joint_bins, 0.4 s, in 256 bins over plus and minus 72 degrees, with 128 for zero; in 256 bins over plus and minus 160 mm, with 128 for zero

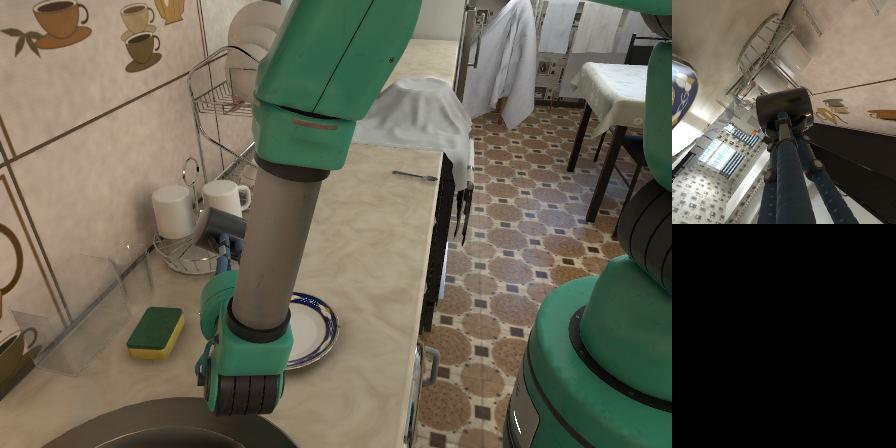R joints -20 17 52 96 -97 86 -10, 664 -77 144, 48 -88 -3, 88 47 7, 17. Torso joints 160. Camera 326 521 607, 21 -82 -53, -97 -24 0

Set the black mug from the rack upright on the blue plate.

121 130 123 143 125 130 75 0 128
